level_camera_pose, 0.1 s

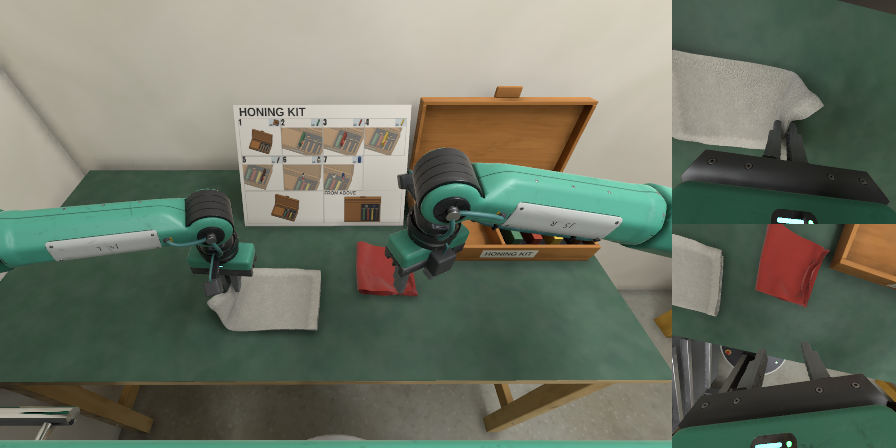R 134 463 284, 1 100 0, 90 -1 43, 50. L -217 580 339, -6 100 -1, -100 -6 2, 8. Base. Head 0 48. Camera 1435, 0 75 66, 100 0 0
R534616321501600500590499543050 L446645335494600499400494502008 B500500500 E500500

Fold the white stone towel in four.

L454639335487599499401487503006
